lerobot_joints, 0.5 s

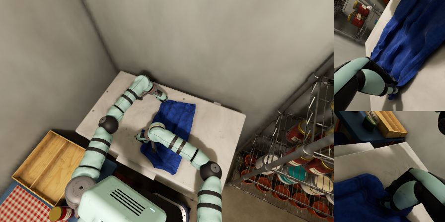R joints 83 9 -62 81 100 -75 3, 411 193 44, 0 -1 -100, -16 99 -1, 0, tips 12 29 105, 17 41 105, 3 42 105. L joints 80 39 -44 38 126 -90 -56, 686 208 51, 17 1 -99, -7 100 0, 0, tips 12 -32 106, 17 -41 105, 6 -40 107. Torso joints 186. Base. Camera 217 -120 966, 40 27 -88, 42 -90 -8
{"right_j1.pos": 83.4, "right_j2.pos": 9.4, "right_j3.pos": -62.1, "right_j4.pos": 80.7, "right_j5.pos": 99.8, "right_j6.pos": -75.3, "right_j7.pos": 3.1, "right_grip.pos": 0, "right_thumb_x.pos": 12.4, "right_thumb_y.pos": 28.5, "right_thumb_z.pos": 105.2, "right_index_x.pos": 17.5, "right_index_y.pos": 41.2, "right_index_z.pos": 105.2, "right_middle_x.pos": 3.4, "right_middle_y.pos": 41.7, "right_middle_z.pos": 105.5, "left_j1.pos": 80.1, "left_j2.pos": 38.5, "left_j3.pos": -44.0, "left_j4.pos": 37.9, "left_j5.pos": 125.7, "left_j6.pos": -89.9, "left_j7.pos": -55.9, "left_grip.pos": 0, "left_thumb_x.pos": 11.9, "left_thumb_y.pos": -32.2, "left_thumb_z.pos": 105.8, "left_index_x.pos": 17.3, "left_index_y.pos": -41.4, "left_index_z.pos": 105.3, "left_middle_x.pos": 5.7, "left_middle_y.pos": -40.5, "left_middle_z.pos": 107.2, "t1.pos": 186.0, "forward.pos": 0.0, "left.pos": 0.0, "turn_left.pos": 0.0}

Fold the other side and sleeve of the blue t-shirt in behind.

{"right_j1.pos": 83.0, "right_j2.pos": 12.7, "right_j3.pos": -59.6, "right_j4.pos": 85.6, "right_j5.pos": 100.7, "right_j6.pos": -74.5, "right_j7.pos": 4.0, "right_grip.pos": 0, "right_thumb_x.pos": 15.3, "right_thumb_y.pos": 51.4, "right_thumb_z.pos": 96.2, "right_index_x.pos": 16.1, "right_index_y.pos": 28.1, "right_index_z.pos": 99.2, "right_middle_x.pos": 3.7, "right_middle_y.pos": 34.9, "right_middle_z.pos": 101.6, "left_j1.pos": 81.7, "left_j2.pos": 40.1, "left_j3.pos": -46.6, "left_j4.pos": 44.0, "left_j5.pos": 121.8, "left_j6.pos": -89.0, "left_j7.pos": -49.9, "left_grip.pos": 0, "left_thumb_x.pos": 14.8, "left_thumb_y.pos": -56.8, "left_thumb_z.pos": 95.9, "left_index_x.pos": 16.2, "left_index_y.pos": -28.2, "left_index_z.pos": 99.4, "left_middle_x.pos": 4.1, "left_middle_y.pos": -30.6, "left_middle_z.pos": 101.9, "t1.pos": 186.0, "forward.pos": 0.1, "left.pos": 0.0, "turn_left.pos": 0.0}
